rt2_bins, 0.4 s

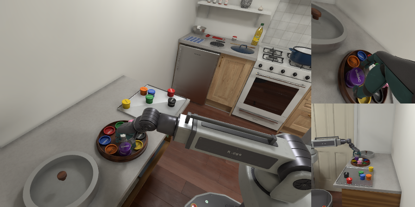R 662 -86 934, 0 0 -100, 90 -43 0, 64, tips 15 8 122, 24 87 123, 6 87 123, -9 31 76, -18 32 67. Camera 508 419 1565, 5 -80 -60, -99 -13 9

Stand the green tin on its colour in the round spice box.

0 121 60 133 128 128 128 79 128 128 128 128 128 128 128 128 128 128 128 128 128 128 131
